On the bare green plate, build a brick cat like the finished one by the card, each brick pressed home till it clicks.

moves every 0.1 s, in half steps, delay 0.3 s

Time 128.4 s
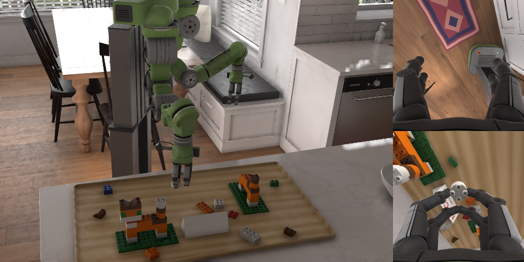C528 R503711558500600499512501599024t519481646i518521646m482505640r482495640e482676628 L562732791500600500480500402126t518574647i518426647m482426647r482574647e498693756

R607490531500520498500
R609494531500520498500e544486495
R607496531500520498500e548484492
R607500531500522498500e550486492
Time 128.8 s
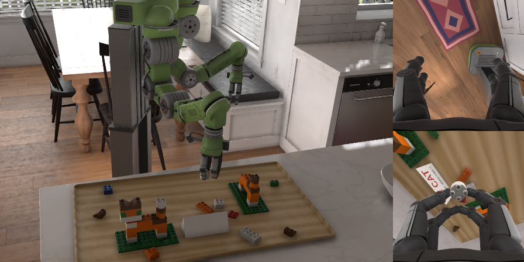C528 R527707564499600500528501596024t519481646i518521646m482505640r482495640e490673627 L562732791500600500480500402126t518574647i518426647m482426647r482574647e498693756

R603502529500520498500e552486492
R597504525500518496500e550486492
R579506522500516496500e542492493
R559508516500512498500e534500495
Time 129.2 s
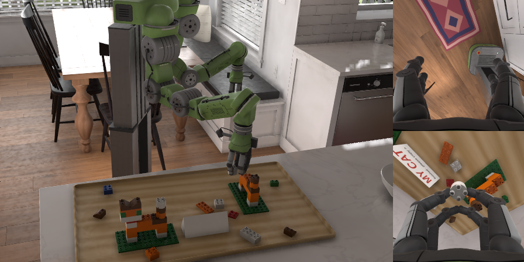C528 R550707571499600500543501590024t519481646i518521646m482505640r482495640e501670626 L562732791500600500480500402126t518574647i518426647m482426647r482574647e498693756

R534508511500506498500e522508495
R514506504
R502504502
R498502500
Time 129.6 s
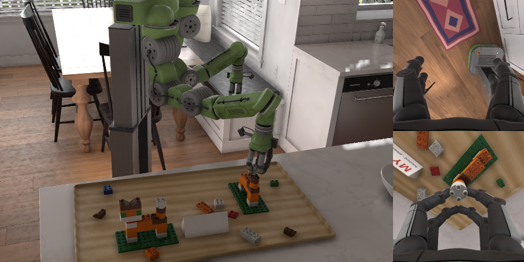C528 R566709575499600500552500586024t519481646i518521646m482505640r482495640e511667624 L563732791500600500480500402126t518574647i518426647m482426647r482574647e498693756

R498502500500502498500
hold
R498498502500500500500
hold
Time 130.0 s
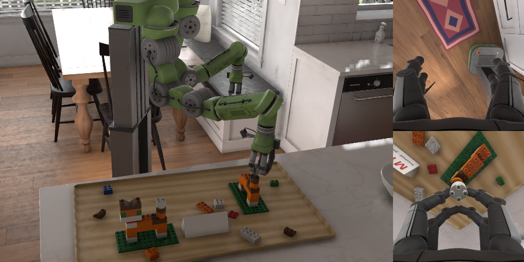C528 R567710575500600500552500585024t519481646i518521646m482505640r482495640e512669624 L562732791500600500480500402126t518574647i518426647m482426647r482574647e498693756

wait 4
R496498500
hold
hold
hold
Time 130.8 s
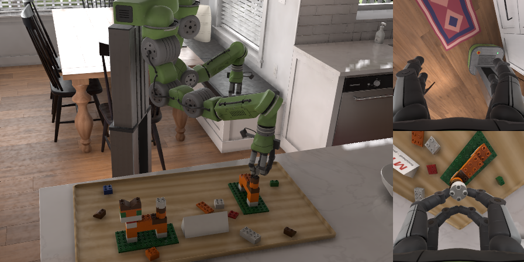C528 R567710575500600500552500585024t519481646i518521646m482505640r482495640e512669624 L562732791500600500480500402126t518574647i518426647m482426647r482574647e498693756

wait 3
R498504498
R500508494
R500508494
R498506498
R498506502
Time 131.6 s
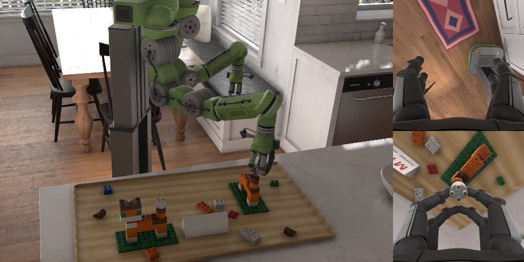C528 R567710575500600500552500585024t519481646i518521646m482505640r482495640e512669624 L562732791500600500480500402126t518574647i518426647m482426647r482574647e498693756

R498506502
R498512502
R498518502
R498524502
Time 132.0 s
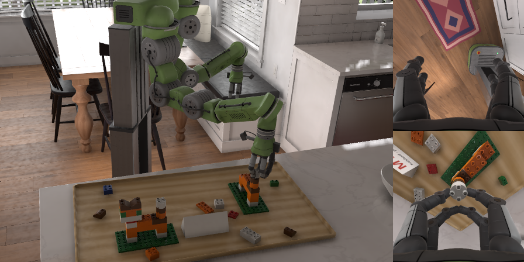C528 R567712574500600500552500585024t519481646i518521646m482505640r482495640e512670624 L562732791500600500480500402126t518574647i518426647m482426647r482574647e498693756

R498524502
R498520502
R498514502
R498508502
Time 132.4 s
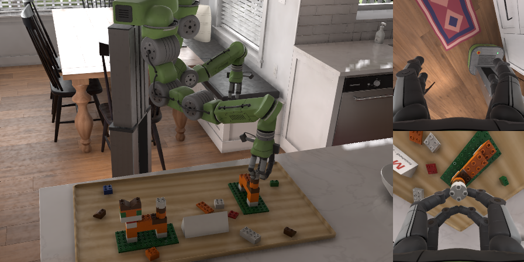C528 R567714574500600500552500585024t519481645i518521646m482505640r482495640e512671624 L562732791500600500480500402126t518574647i518426647m482426647r482574647e498693756

R498504502
hold
hold
R498502502t500528487i500460479m500476485r500524485
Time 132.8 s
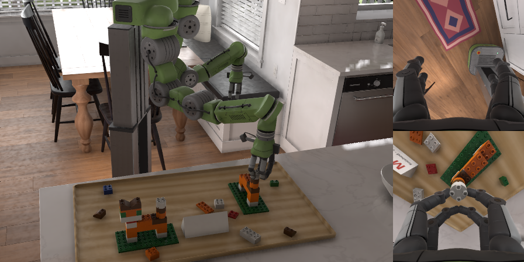C528 R567714574500600500552500585024t519481645i518521646m482505640r482495640e512671623 L562732791500600500480500402126t518574647i518426647m482426647r482574647e498693756

R498498502t500510497i500485496m500491496r500509496
Rt500499500i500500501m500500501r500500501
R498498502i500501500m500501500r500499500
Rt500499499i500501499m500501499r500499499
R498494500t500499499i500502499m500501499r500499499
